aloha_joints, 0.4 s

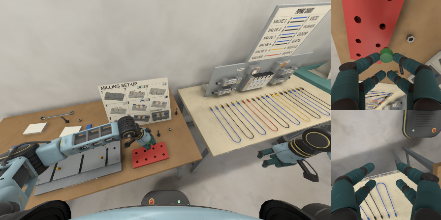R joints 109 120 -119 129 75 -86 -78, 269 -451 162, 0 0 -100, 0 100 0, 40, tips 19 -28 131, 19 28 131, -19 28 131, -19 -28 131. L joints 43 48 -72 120 -128 69 99, 394 81 90, 18 -29 -94, 86 50 1, 20, tips 19 19 131, 19 -18 131, -19 -7 127, -19 10 128. Torso joints 822. Base. Head 0 50. Camera 130 -2 668, 65 0 -76, 0 -100 0
[0.759, 0.829, -1.260, 2.098, -2.241, 1.212, 1.725, 0.18, 0.019, 0.019, 0.131, 0.019, -0.018, 0.131, -0.019, -0.007, 0.127, -0.019, 0.010, 0.128, 1.907, 2.100, -2.081, 2.252, 1.306, -1.506, -1.369, 0.35, 0.019, -0.028, 0.131, 0.019, 0.028, 0.131, -0.019, 0.028, 0.131, -0.019, -0.028, 0.131, 0.822, 0.000, 0.000, 0.000, -0.001, 0.868]

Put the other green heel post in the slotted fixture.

[0.683, 1.251, -1.184, 2.168, -2.007, 0.993, 1.429, 0.04, 0.019, 0.011, 0.128, 0.019, -0.004, 0.126, -0.019, -0.005, 0.127, -0.019, 0.006, 0.127, 1.906, 2.099, -2.082, 2.251, 1.306, -1.505, -1.369, 0.36, 0.019, -0.028, 0.131, 0.019, 0.028, 0.131, -0.019, 0.028, 0.131, -0.019, -0.028, 0.131, 0.822, 0.000, 0.000, 0.000, 0.000, 0.868]
